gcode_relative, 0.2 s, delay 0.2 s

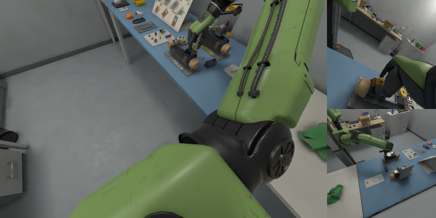R 478 -468 134, 1 2 -100, 17 98 2, 16, tips 15 25 124, 16 68 126, 6 44 70, -10 42 62. Base. Camera 104 -36 477, 40 -26 -88, -54 -84 0

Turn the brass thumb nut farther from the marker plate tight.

G91 G1 X0.0 Y0.0 Z0.0 A0.0 B0.0 C0.0 S0.1
M100 (thumb) 2.0 6.1 -0.8
M100 (index) -1.4 -5.5 -0.8
